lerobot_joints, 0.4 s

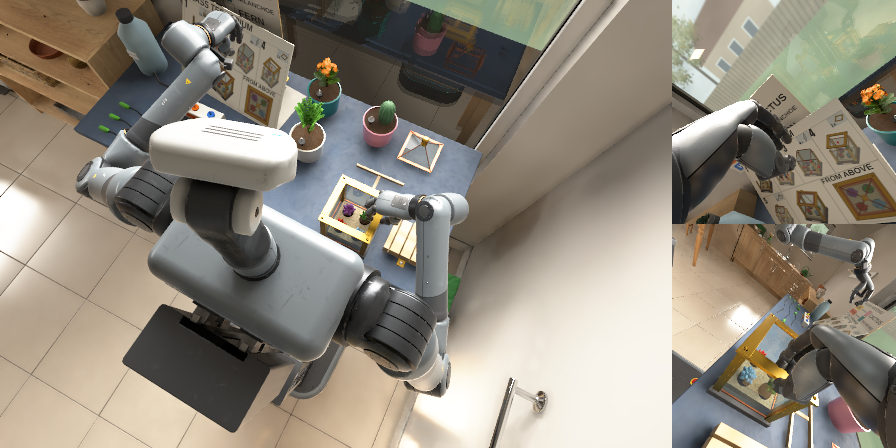R joints -7 28 -14 133 70 -90 -54, 358 -103 1013, -1 18 -98, -5 98 18, 15, tips 17 31 123, 25 63 125, 6 63 125, -14 43 57. L joints -7 53 10 123 27 -61 29, 553 450 1172, 32 15 -94, -93 -13 -34, 18, tips 16 -30 123, 25 -64 124, 6 -64 125, -13 -40 66. Torso joints 817. Base. Camera -15 -147 1924, 31 14 -94, 47 -88 3
{"right_j1.pos": -7.4, "right_j2.pos": 27.8, "right_j3.pos": -13.6, "right_j4.pos": 132.9, "right_j5.pos": 69.6, "right_j6.pos": -89.9, "right_j7.pos": -54.1, "right_grip.pos": 16, "right_thumb_x.pos": 16.6, "right_thumb_y.pos": 31.4, "right_thumb_z.pos": 123.0, "right_index_x.pos": 24.9, "right_index_y.pos": 63.0, "right_index_z.pos": 125.2, "right_middle_x.pos": 5.6, "right_middle_y.pos": 62.8, "right_middle_z.pos": 125.0, "right_ring_x.pos": -13.5, "right_ring_y.pos": 42.7, "right_ring_z.pos": 56.7, "left_j1.pos": -7.2, "left_j2.pos": 53.0, "left_j3.pos": 9.8, "left_j4.pos": 123.0, "left_j5.pos": 27.3, "left_j6.pos": -61.3, "left_j7.pos": 29.1, "left_grip.pos": 18, "left_thumb_x.pos": 16.4, "left_thumb_y.pos": -29.7, "left_thumb_z.pos": 123.3, "left_index_x.pos": 25.1, "left_index_y.pos": -64.2, "left_index_z.pos": 124.4, "left_middle_x.pos": 5.6, "left_middle_y.pos": -63.7, "left_middle_z.pos": 124.6, "left_ring_x.pos": -13.1, "left_ring_y.pos": -40.4, "left_ring_z.pos": 66.4, "t1.pos": 817.0, "forward.pos": 0.0, "left.pos": 0.0, "turn_left.pos": 0.0}

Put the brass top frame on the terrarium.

{"right_j1.pos": -7.4, "right_j2.pos": 28.0, "right_j3.pos": -13.8, "right_j4.pos": 133.2, "right_j5.pos": 69.1, "right_j6.pos": -89.7, "right_j7.pos": -54.0, "right_grip.pos": 15, "right_thumb_x.pos": 16.6, "right_thumb_y.pos": 30.3, "right_thumb_z.pos": 123.0, "right_index_x.pos": 25.0, "right_index_y.pos": 64.1, "right_index_z.pos": 125.2, "right_middle_x.pos": 5.6, "right_middle_y.pos": 63.9, "right_middle_z.pos": 125.1, "right_ring_x.pos": -13.5, "right_ring_y.pos": 42.8, "right_ring_z.pos": 56.7, "left_j1.pos": -7.2, "left_j2.pos": 53.0, "left_j3.pos": 9.8, "left_j4.pos": 122.9, "left_j5.pos": 27.3, "left_j6.pos": -61.3, "left_j7.pos": 29.1, "left_grip.pos": 19, "left_thumb_x.pos": 16.5, "left_thumb_y.pos": -29.1, "left_thumb_z.pos": 123.5, "left_index_x.pos": 25.3, "left_index_y.pos": -64.9, "left_index_z.pos": 125.0, "left_middle_x.pos": 5.6, "left_middle_y.pos": -63.4, "left_middle_z.pos": 124.3, "left_ring_x.pos": -13.2, "left_ring_y.pos": -40.4, "left_ring_z.pos": 66.5, "t1.pos": 817.0, "forward.pos": 0.0, "left.pos": 0.0, "turn_left.pos": 0.0}
